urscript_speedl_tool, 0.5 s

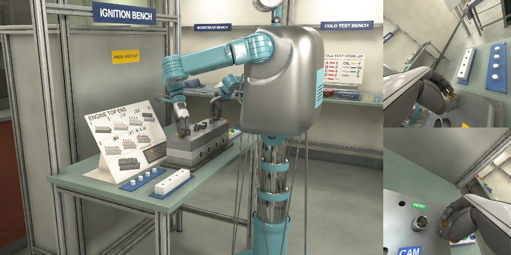R 129 417 1838, 0 100 0, -49 0 87, 19, tips 15 28 124, 24 61 125, 6 63 125. L -45 415 1511, 0 100 0, -43 0 90, 19, tips 15 -28 125, 24 -61 125, 6 -62 125. Base. Camera 572, 0 25 97, 100 0 0

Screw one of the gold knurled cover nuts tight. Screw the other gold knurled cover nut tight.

speedl(in_tool([0.000, 0.000, -0.001, 0.01, -0.01, -0.34]), a=5) # right
rq_move(200) # right
set_thumb([0.001, -0.022, 0.005]) # right
set_index([0.002, 0.011, 0.002]) # right
set_middle([0.001, 0.015, 0.004]) # right
speedl(in_tool([0.000, -0.001, 0.001, 0.00, 0.01, -0.34]), a=5) # left
rq_move(200) # left
set_thumb([-0.002, 0.021, 0.004]) # left
set_index([0.002, -0.009, 0.002]) # left
set_middle([0.000, -0.017, 0.005]) # left
set_base([0.000, 0.000, 0.000])
